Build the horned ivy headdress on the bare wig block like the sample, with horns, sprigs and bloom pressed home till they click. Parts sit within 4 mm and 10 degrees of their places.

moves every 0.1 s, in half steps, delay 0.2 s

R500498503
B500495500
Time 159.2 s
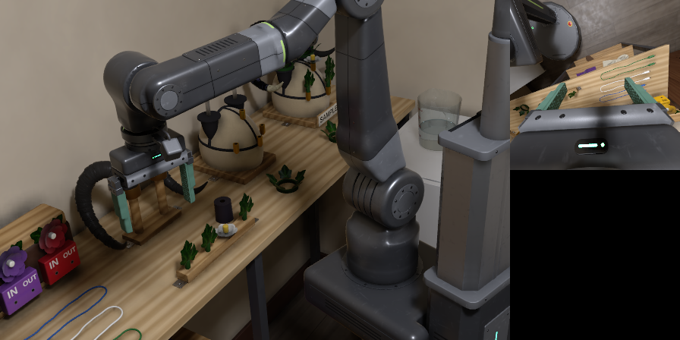C530 R451654484500600500423500436110e532576523

R502500501 B498482500
B497468500
B497461500
B497466500
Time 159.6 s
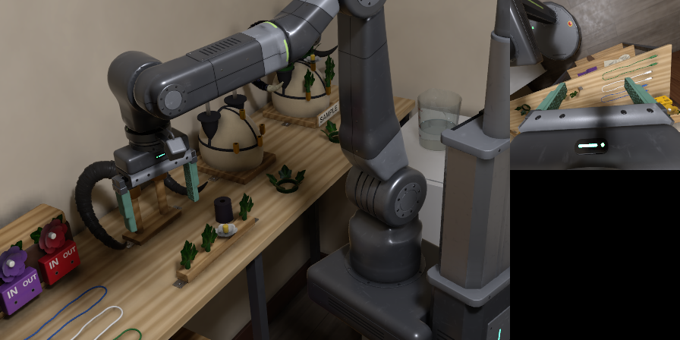C530 R456654488500600500423501436110e538576528

B498482500
hold
hold
hold
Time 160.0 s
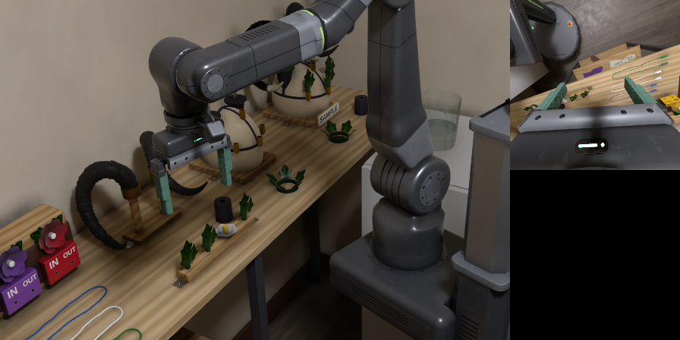C530 R465654494500600500423500436110e546576533

hold
hold
hold
hold
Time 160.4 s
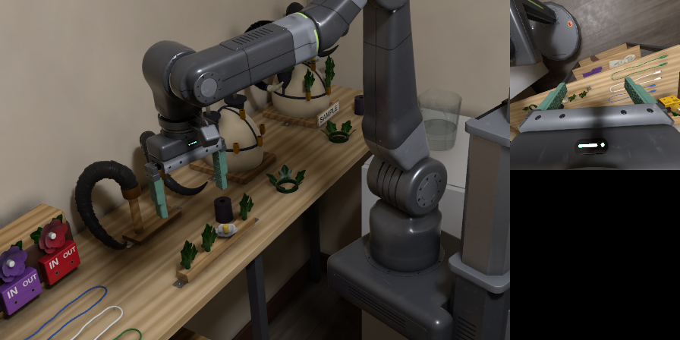C530 R464654493500600500423500436110e545576532

R505498513500500500460
R512500528500498500500
R525506554500496500500
R534514577500496500500
R540518594500496500500
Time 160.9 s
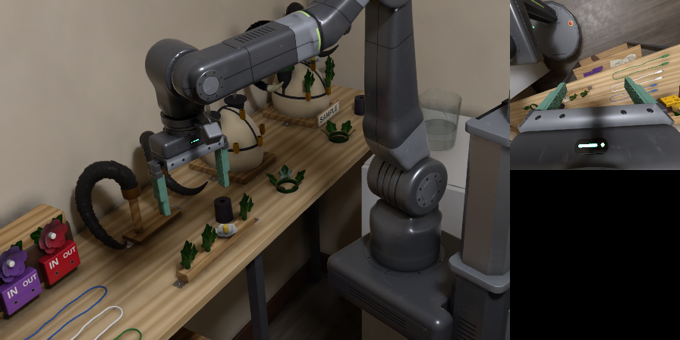C530 R466655497500600500424500435102e549575536

R541522599500494500500
R542524600500494500500
R542524600500494500500
R543524599502494501500
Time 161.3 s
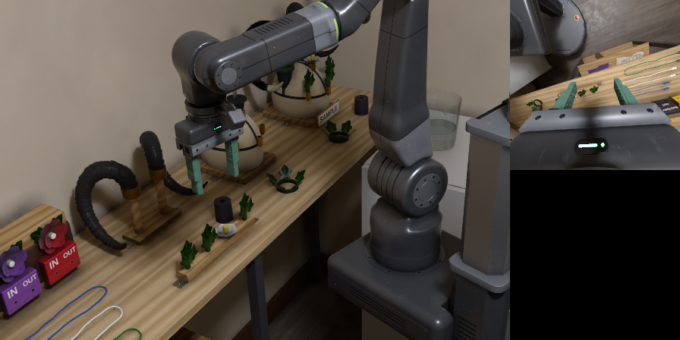C530 R473658514500600500426500433070e558574542

R542524600502494501500
R544524601501494498500
R542524600501494498500
R541526599503494500500
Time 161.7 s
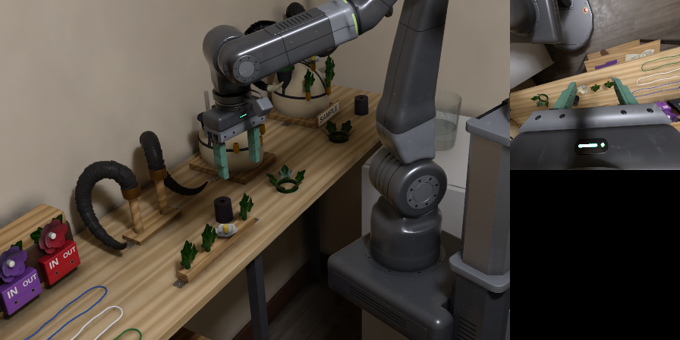C530 R483664536500600499429499430070e569574547

R541526599502494501500
R542524600502494501500
R542524600503494500500
R542524600501494498500
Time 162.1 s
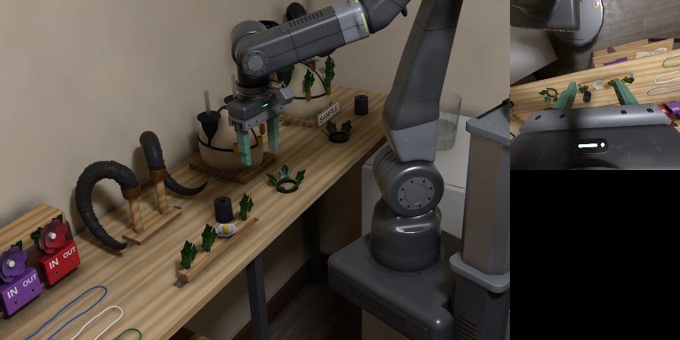C530 R492670557500600499432499426070e576575546

R539526601501494498500
R541526602503494500500
R541524602503494500500
R541524602501494498500
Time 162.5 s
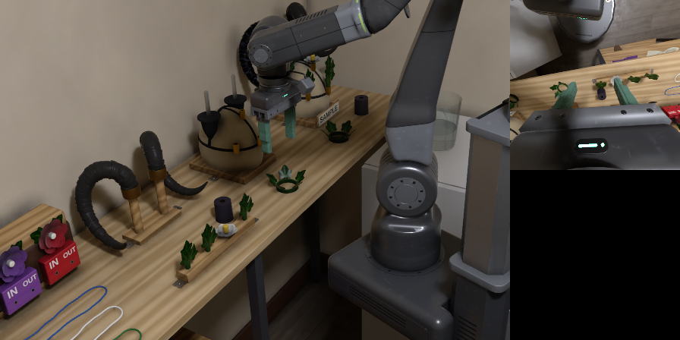C530 R502675579500600499436499423070e575575542

R539524601501494498500
R539526601503494500500
R541526602503494500500
R541524602503494500500
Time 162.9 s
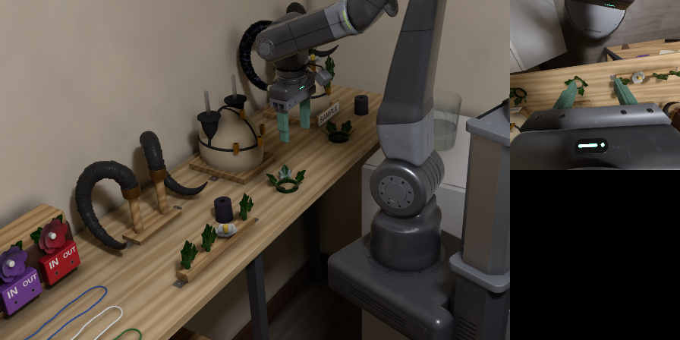C530 R512681603500600499440499420070e563574546

R541524602501494498500
R541526602501494498500
R541526602503494500500
R541524602503494500500
